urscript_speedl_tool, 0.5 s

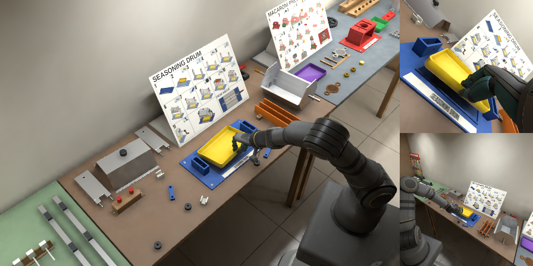R 131 1062 932, -14 98 14, -68 -19 70, 0, tips 13 34 104, 21 42 106, 5 44 105. Base. Camera 1116, -1 72 69, 100 1 0

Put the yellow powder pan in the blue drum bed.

speedl(in_tool([-0.002, -0.007, 0.040, -0.25, -0.03, 0.14]), a=5)
rq_move(253)
set_thumb([0.000, 0.000, 0.000])
set_index([0.000, 0.000, 0.000])
set_middle([0.000, 0.000, 0.000])
set_base([0.000, 0.000, 0.000])
